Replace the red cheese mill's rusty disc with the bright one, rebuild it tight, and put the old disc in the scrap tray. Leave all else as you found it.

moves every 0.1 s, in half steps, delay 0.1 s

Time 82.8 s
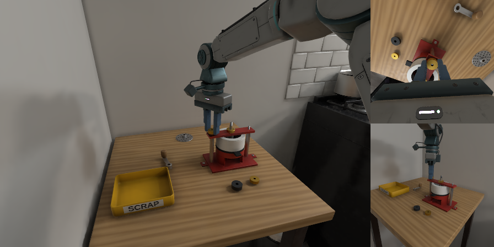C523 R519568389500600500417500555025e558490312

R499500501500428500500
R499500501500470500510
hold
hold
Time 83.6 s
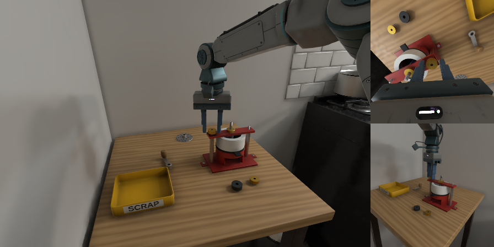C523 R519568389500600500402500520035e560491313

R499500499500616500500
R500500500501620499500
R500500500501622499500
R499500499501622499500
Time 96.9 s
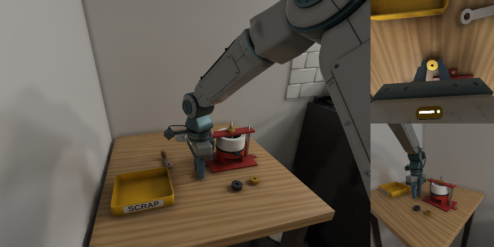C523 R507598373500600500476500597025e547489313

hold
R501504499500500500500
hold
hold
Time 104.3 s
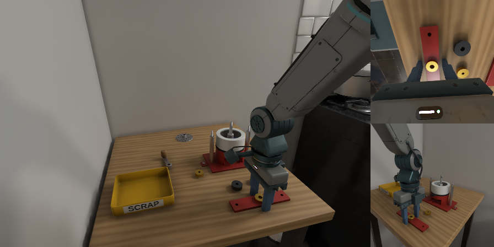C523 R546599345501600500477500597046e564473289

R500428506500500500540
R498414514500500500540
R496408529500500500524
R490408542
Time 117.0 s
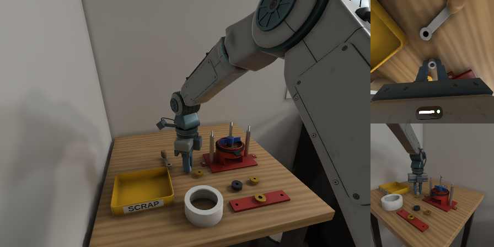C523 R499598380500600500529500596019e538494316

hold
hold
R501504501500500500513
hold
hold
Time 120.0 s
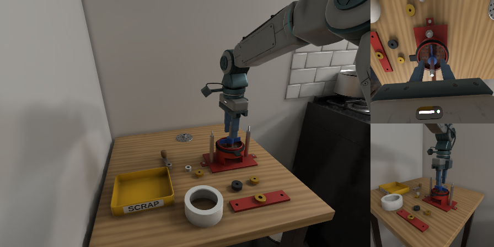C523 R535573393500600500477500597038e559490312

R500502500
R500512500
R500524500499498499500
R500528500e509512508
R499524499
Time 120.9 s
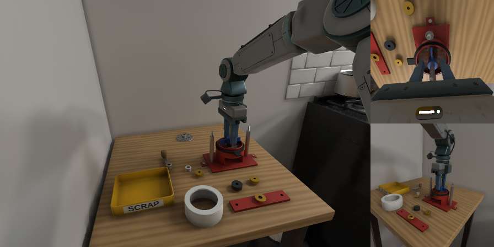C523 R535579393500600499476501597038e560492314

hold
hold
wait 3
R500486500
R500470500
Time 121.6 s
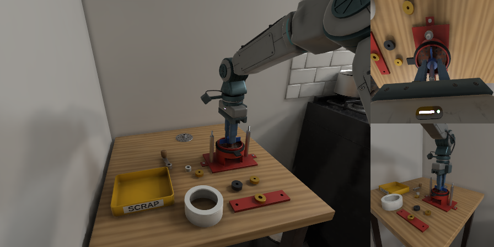C523 R535579393500600499476501597023e560492313

R500444500
R500426500
R500414500
R497420497
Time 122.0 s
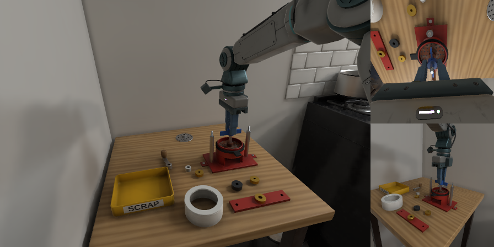C523 R535564393500600500476500597023e559488310

R489448482
R478482464
R464518444
R455542433
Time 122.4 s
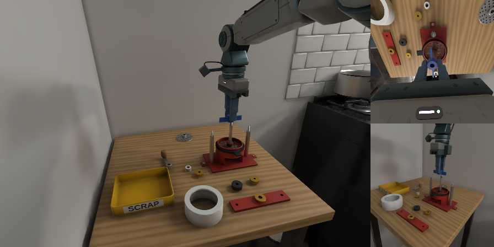C523 R532558388500600500476500597023e558483305

R453558429500500500500
R455562430
R458568433
R461572439
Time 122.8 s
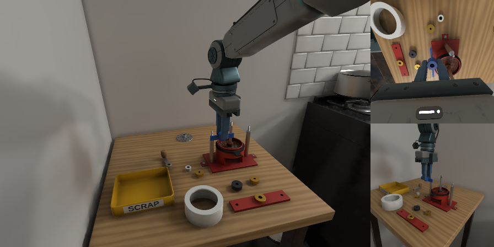C523 R523570374500600500476500597023e555478299

R464578444
R467580452
R477578463
R486572477
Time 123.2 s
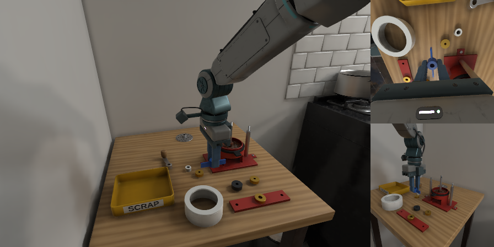C523 R516586363500600500476500597023e552478301

R494556489
R497538497
R500524500
R500514500
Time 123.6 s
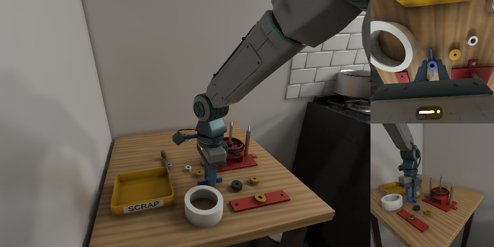C523 R515596361500600499476501597023e551482305

R500508500
hold
R500506500500500500500
hold
R500506500500500500513
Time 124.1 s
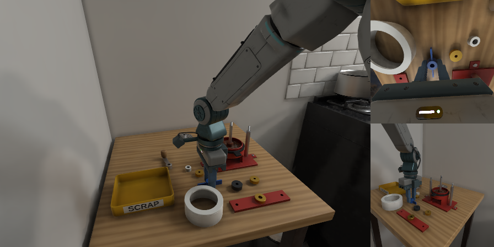C523 R515597361500600500476500597023e551482305

hold
R500502500
hold
R500494500
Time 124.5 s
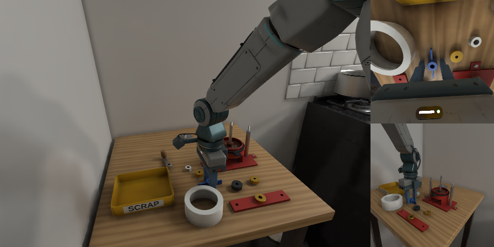C523 R515598361500600500476500597036e551482305

R500476500
R501454501500504500500
R506432508500518503500
R511422518501538508500
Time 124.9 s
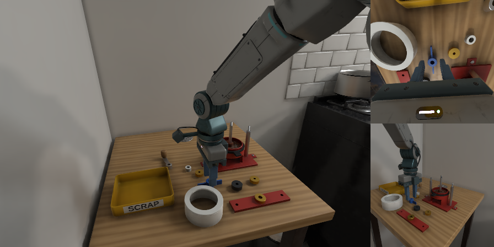C523 R515590362500600500481500598036e552479301

R519416533501562514500
R525418544501578517500
R532422555504586520500e517486475
R536426559507586519500
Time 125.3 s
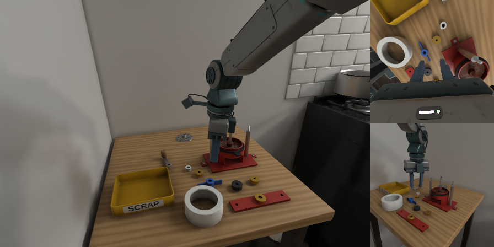C523 R520573370489599504531499595036e554474294

R542430564509586516500
R542436570512586516500
R544444574515586513500
R550454574516584509500
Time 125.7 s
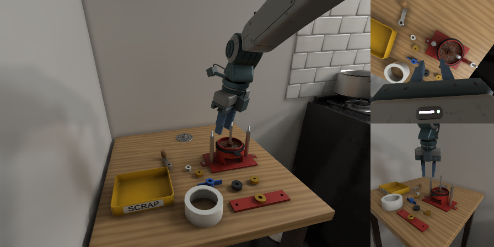C523 R528560384485597521580500560036e554472291

R543480560515572508500
R529512542512554505500
R517546520507530501500
R506568508503512500500
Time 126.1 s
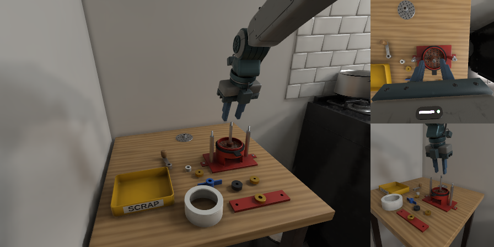C523 R535561393492594533597500524036e551473293

R501576501
R500574500
R499556499
R499536499
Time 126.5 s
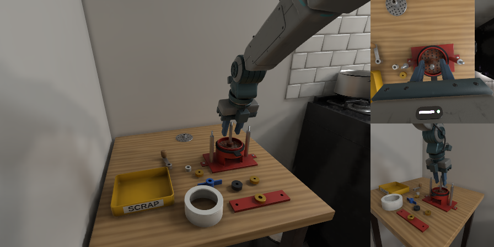C523 R535575394492594533597500523036e552477298

R501516499
hold
hold
hold
R500512500
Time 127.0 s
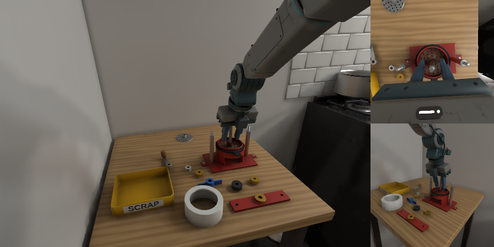C523 R535577393492594533597500523036e552477299

R500522500
R500528500
R500520500
R500512497
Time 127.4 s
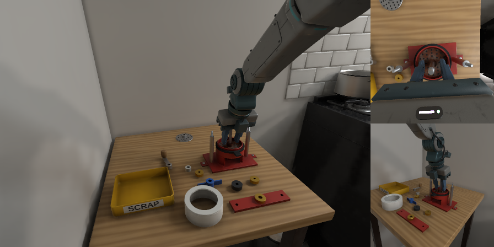C523 R535581394492594533597500523036e552479301

hold
hold
hold
R500498500500500500475
hold
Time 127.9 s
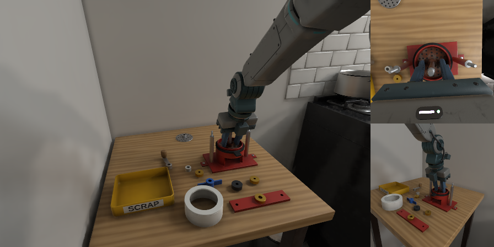C523 R535582393492594533597500523036e552479301

hold
hold
R500500500
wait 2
R500484500
R500464500
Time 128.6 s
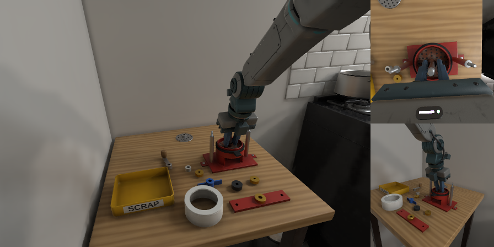C523 R535581393492594533597500523021e552479301

R500430500
R500408500
R500398500
R496404502500502500500
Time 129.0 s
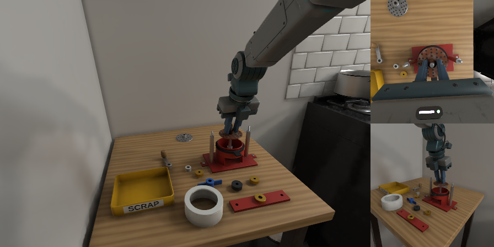C523 R535565393492594533597500523021e551474294

R479426505500510500500
R457450510501520499500
R431480514501534499500
R412502518500542500500
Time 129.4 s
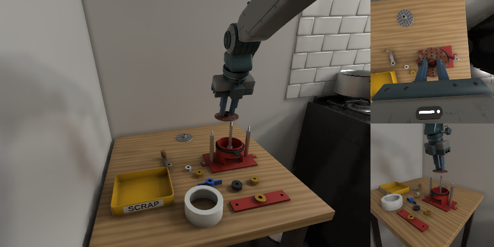C523 R527553395497594534600500509021e545472292

R405524520500546500500
R408536520500548500500
R416550516500548500500
R423562514500548500500e433544542
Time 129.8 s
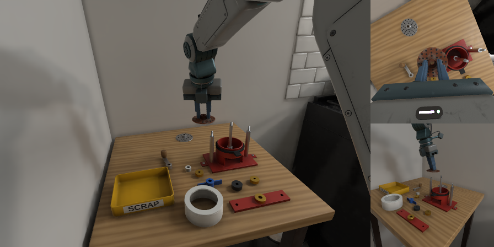C523 R507562399510594532596500472021e530479300

R436576512501546499500e436550542
R445584510503546500500
R458592505501548501500
R470596503501546501500
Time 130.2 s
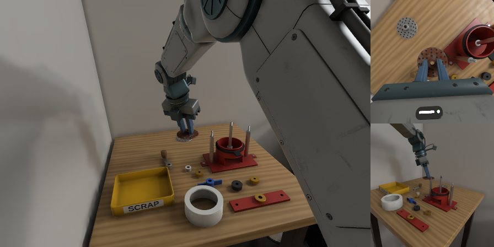C523 R497577400519594528584500446021e517490308

R485590502500538500500
R492578501500528500500
R499556499501516501500
R501538499
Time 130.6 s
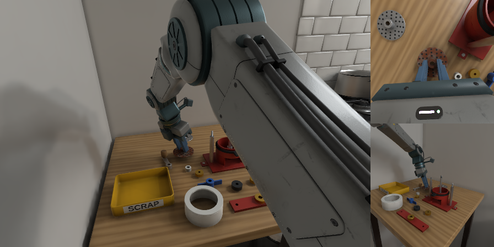C523 R494594401524594524570500429021e509500313

R501522499500502500500
R499514499
R499508499
hold
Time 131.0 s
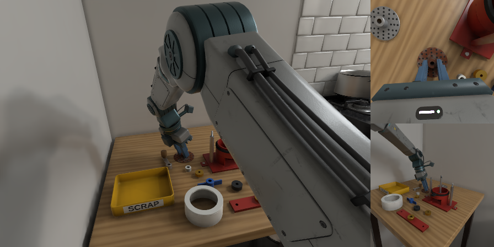C523 R495597400524594524570500428021e509501314

hold
R500506500500498500513
hold
hold
hold
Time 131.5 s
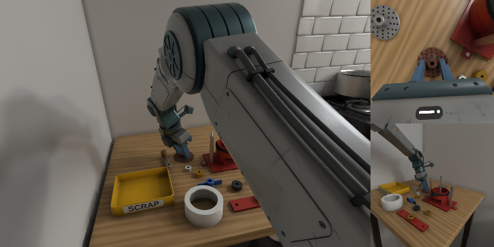C523 R495598400524594524570500429034e509501314

R500488500
R500468500
R501454511500490500500
R502454534500470500503
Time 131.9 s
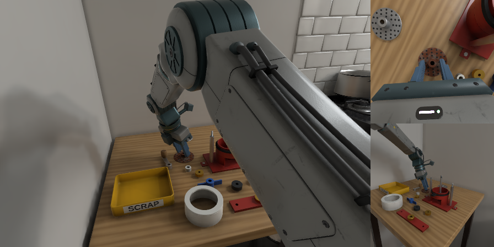C523 R494592401524594525572500431034e510499313

R505468563500446500500
R507482589500424500500
R506494602500410500500
R505502606500404500500
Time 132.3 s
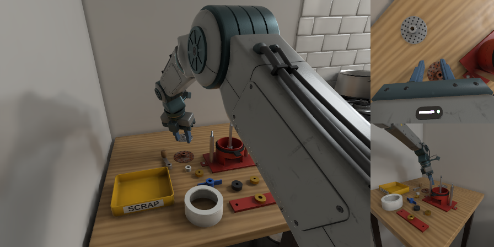C523 R495588417510594532596500472037e520504320

R504508589500412500500
R504512562501430501500
R499510534501454501500
R501506514501478501500
